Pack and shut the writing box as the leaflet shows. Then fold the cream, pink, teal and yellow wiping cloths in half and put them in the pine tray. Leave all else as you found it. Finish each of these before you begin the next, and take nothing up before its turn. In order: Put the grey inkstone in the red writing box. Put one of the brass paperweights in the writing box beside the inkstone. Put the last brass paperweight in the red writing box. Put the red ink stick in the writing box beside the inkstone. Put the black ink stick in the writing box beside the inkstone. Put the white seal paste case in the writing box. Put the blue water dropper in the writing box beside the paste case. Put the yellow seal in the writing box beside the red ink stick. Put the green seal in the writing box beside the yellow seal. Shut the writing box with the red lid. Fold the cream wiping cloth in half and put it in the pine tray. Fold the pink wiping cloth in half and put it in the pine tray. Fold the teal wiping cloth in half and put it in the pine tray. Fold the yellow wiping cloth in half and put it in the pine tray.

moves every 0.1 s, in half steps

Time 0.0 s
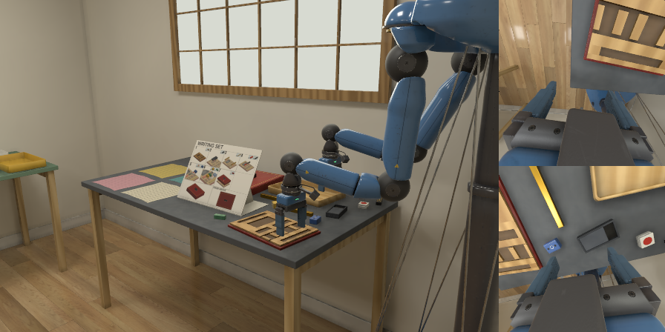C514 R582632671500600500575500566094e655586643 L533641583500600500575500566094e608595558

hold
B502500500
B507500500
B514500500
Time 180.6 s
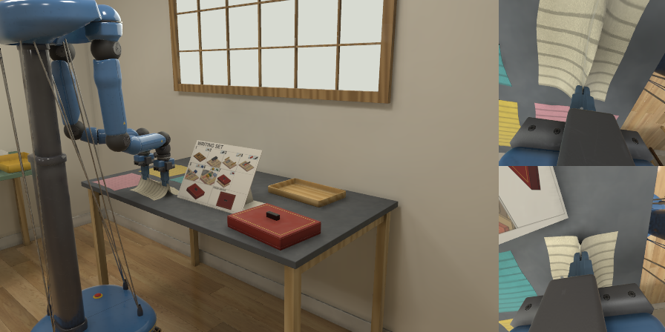C514 R394651753500600500431500428002e363579680 L362651783500600500431500428002e289579754

R499454498 L499454498
R499448498 L500448500
R500446500500500500500 L500446500
R503446500 L501446502
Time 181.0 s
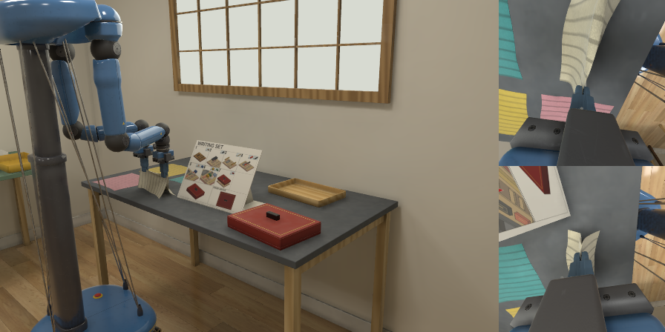C514 R394638753500600500431500428002e363579679 L362638783500600500431501428002e288579754

R504446502 L502446503
R504446505500502500500 L505446506
R504446505 L506446508498502501500
R505448506500502500500 L507448510498504501500
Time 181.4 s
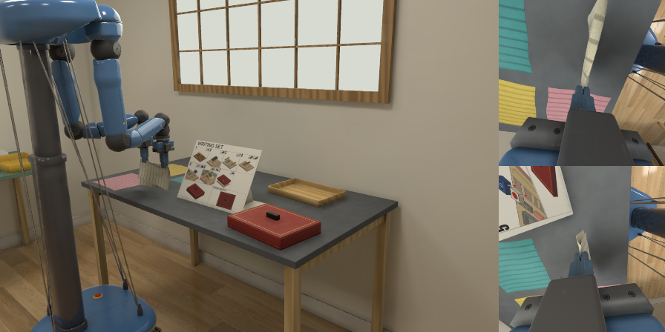C514 R394626754500600500430500428002e363579681 L363626784500600500430500428002e290579755

R506452508500502500500 L507454510
R506460508500502500500 L507460510500502500500
R504472505 L505472506
R502484503 L502482503
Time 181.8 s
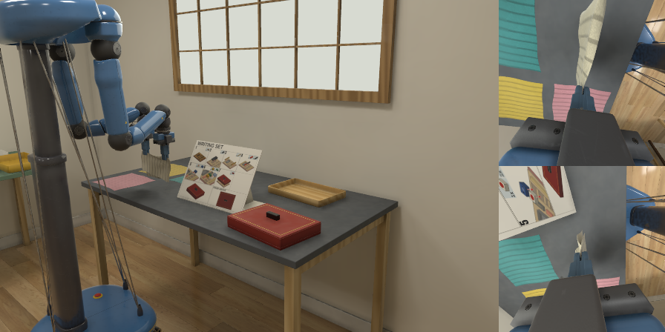C514 R396617755500600501429500429002e365578684 L365618786500600500429500430002e293578756

R501492502 L501492502
hold
hold
hold
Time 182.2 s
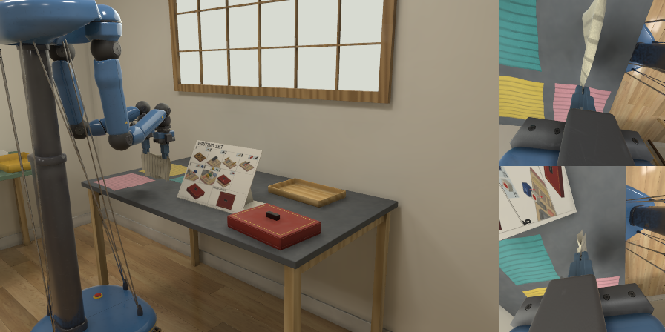C514 R396616755500600501429500429002e365578684 L365617786500600500429500430002e294578756

hold
hold
hold
hold
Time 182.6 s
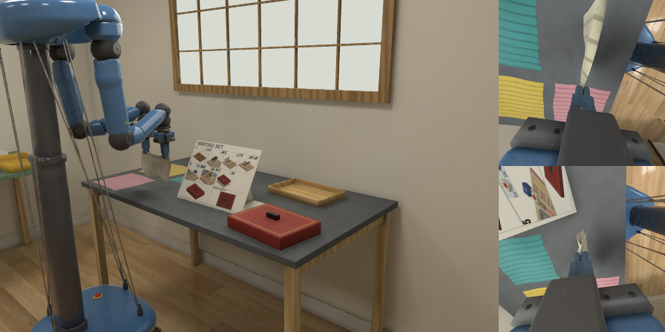C514 R396617755500600500429500429002e365578684 L365617786500600500429500430002e294578756

hold
hold
hold
hold
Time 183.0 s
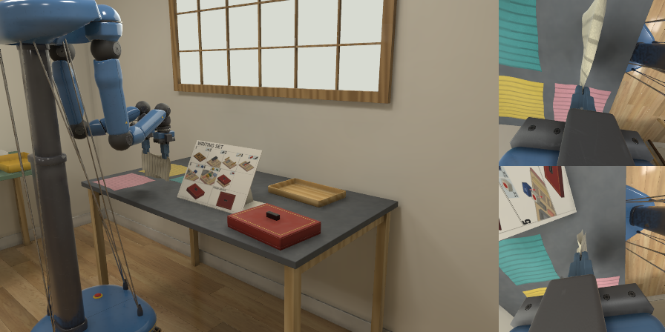C514 R396617755500600500429500429002e365578684 L365617786500600500429500430002e294578756

hold
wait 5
B499498501
B499496501
R500498497500502500500 B498494502
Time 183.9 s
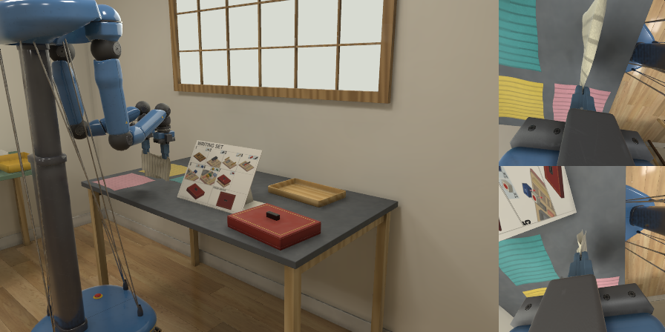C514 R396617755500600500429500429002e365578684 L365617786500600500429500429002e294578756

B497492502
B496489503
B496487504
B496485505
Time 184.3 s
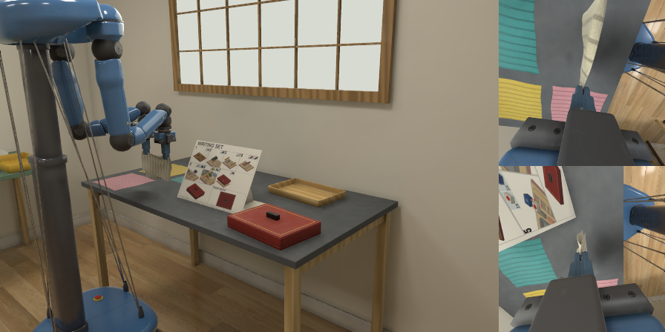C514 R398616751500600500429500429002e367578680 L366617782500600500430500429002e296578751

B495483505
B494482505
B494480506
B493478507
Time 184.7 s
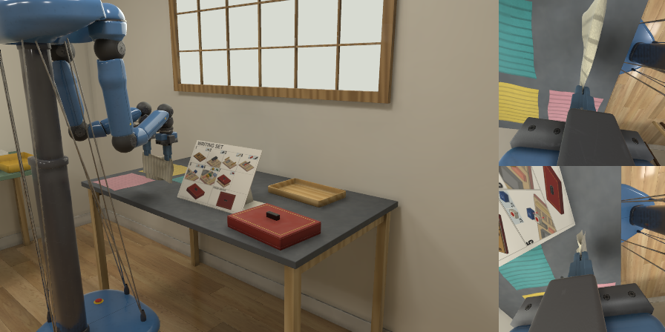C514 R401616744500600500431500428002e372578673 L369617775500600500431500427002e299578744

R500500500 B492475507
B492473508
B492472509
B491470509
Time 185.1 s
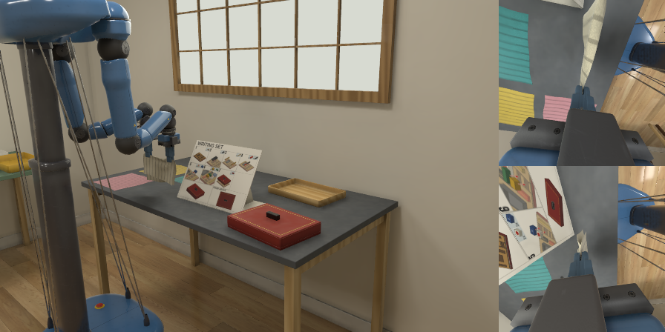C514 R406616736500600500433500426002e378578664 L373617765500600500433500426002e303578733

B490468509
B489466510
B489465511
B489464511
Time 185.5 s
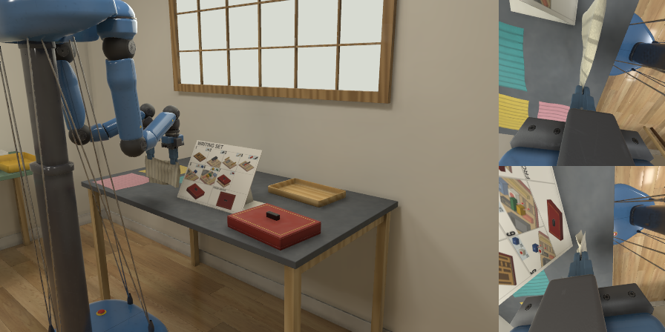C514 R412616725500600500435500424002e386578653 L379617753500600500436500424002e310578719

B488462511
B488460512
B488458513
B487457513
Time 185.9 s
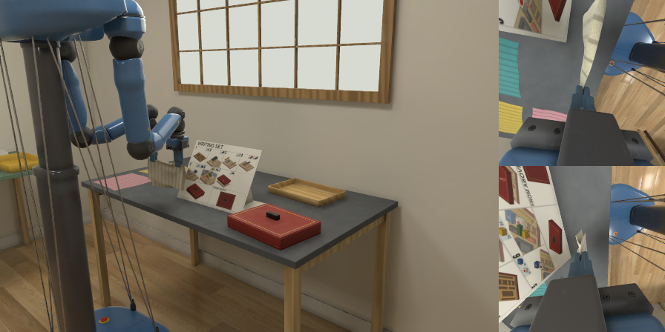C514 R420616712500600500438500422002e397578639 L385617739500600500438500421002e318578702

B486456513
B486455514
B486454514
B486453514
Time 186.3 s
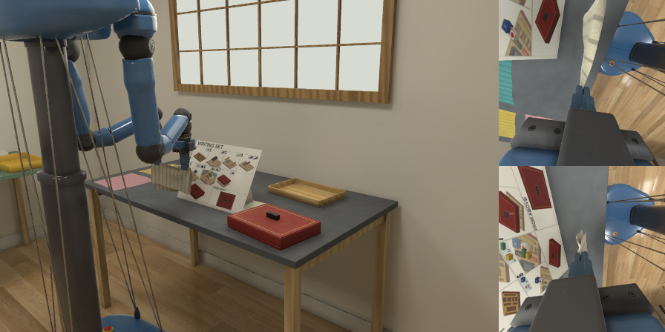C514 R429616698500600500441500419002e409578625 L394617723500600500442500419002e327578684

B486452514
B485451515
R502500499 B484450515
B484449515
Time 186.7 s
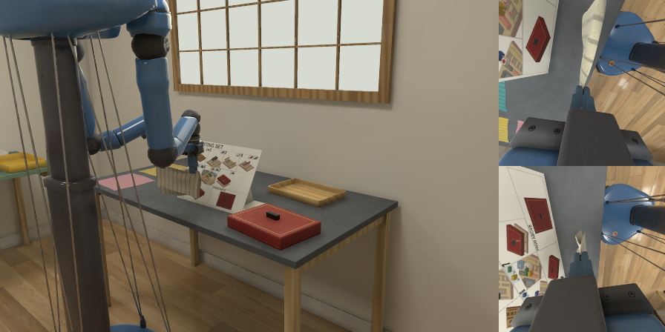C514 R440617683500600500445500416002e423578609 L404617707500600500446500416002e339578665

B485448516
B485447516
B484447516
B484447516
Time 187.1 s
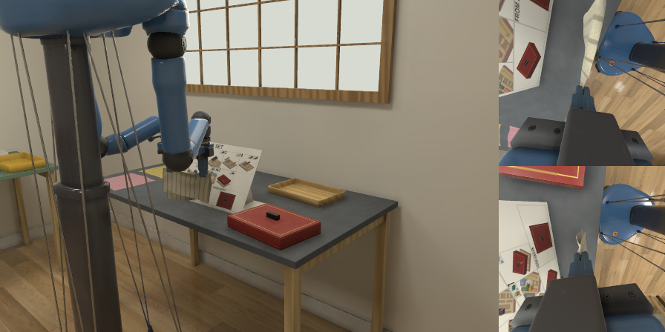C514 R453617668500600500449500414002e439578593 L415617690500600500450500413002e352578645

B484447516
B484446516
B483446516
B483446516
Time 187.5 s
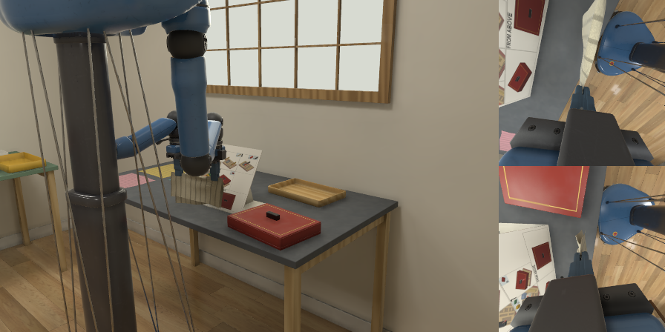C514 R466617653500600500454500411002e456578578 L427617673500600500454500411002e367578625

B484445517
B484445517
B484446516
B484447516
